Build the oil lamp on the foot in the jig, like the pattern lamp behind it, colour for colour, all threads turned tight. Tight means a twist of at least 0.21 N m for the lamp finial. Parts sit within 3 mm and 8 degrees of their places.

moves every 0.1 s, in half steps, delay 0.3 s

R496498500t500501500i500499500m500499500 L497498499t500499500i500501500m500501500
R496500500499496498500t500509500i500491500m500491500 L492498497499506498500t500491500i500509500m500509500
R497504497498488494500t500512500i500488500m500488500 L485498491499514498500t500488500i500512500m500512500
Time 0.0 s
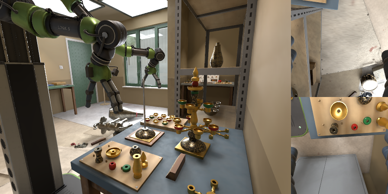C511 R464529368500600500587500450126t500425646i512574647m488574647e397446371 L511529513500600500413500550126t500575645i512426647m488426647e443454488

R496508495494478492500t500511500i500489500m500489500 L473498483498524496500t500489500i500511500m500511500
R495510493493470488500t500510499i500490499m500490499 L463498474498534496500t500489500i500511500m500511500
R493510494489464485500t500511500i500489500m500489500 L451498462498542496500t500489500i500511500m500511500
R491512493489460485500t500511500i500489500m500489500 L442498450500546496500t500489500i500511500m500511500
R489512494488458486500t500512500i500488500m500488500 L434496441501548497500t500489500i500511500m500511500
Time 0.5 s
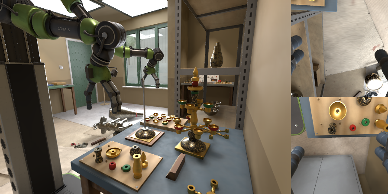C511 R464530367502600498590497457107t500437646i512561647m488561647e396448372 L509529511501600499418501557108t500563646i512438647m488438647e440457487

R484512494488456488500t500511500i500489500m500489500 L427496433503550497500t500489500i500511500m500511500
R481512495488454488500t500511500i500489500m500489500 L420496427504552498500t500489500i500511500m500511500
R474510496486454488500t500505500i500496500m500496500 L415496421504552498500t500497500i500503500m500503500
R470510495487454490500t500518497i500487498m500487498 L411496416504552498500t500483498i500513499m500513499
R464508498485454491500t500503500i500498500m500498500 L406496416503550497500t500497500i500502500m500502500
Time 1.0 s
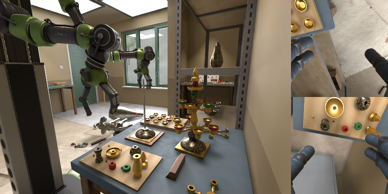C511 R463533366513599493598486484073t500454646i512545647m488545647e389454375 L498529501503600499440503580075t500546646i512455647m488455647e422467481

R460508497486454493500t500516497i500486498m500486498 L404494416503550497500t500483497i500514498m500514498
R453506496486454493500t500495501i500502501m500502501 L401494420503550497500t500504500i500499500m500499500
R444504495484454494500 L402494422503550497500i500498500m500498500
R437502494485454495500i500506501m500506501 L402494426502550495500
R428500493483454496500 L403494430500552496500
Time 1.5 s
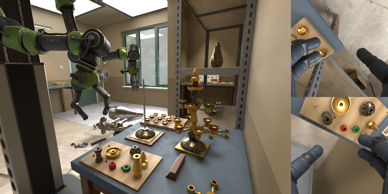C511 R457535365522597490596479517047t500469644i512533646m488533646e377462378 L480528484505600501472501596049t500532645i512466646m488466646e399473476

R418496491484454498500t500498500 L406494435500552496500
R408494488484454498500 L409494443498552496500
R400490488484454498500 L413494447498550494500
R389486484484454498500 L418494454496550495500
R381482480484454498500 L422494459496550495500
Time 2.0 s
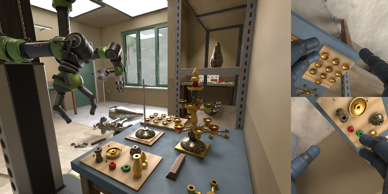C511 R444535364528595489585480549059t500461645i512537647m488537647e359470380 L462528470508600500507499600059t500539645i512462646m488462646e376474480

R373478477486454497500 L428494463495550493500
R368474475487454499500 L433494465493550494500
R366468474487454499500 L439494469493550494500
R366466474487454499500 L444494474494552496500
R369466477488454496500 L449494476494552496500
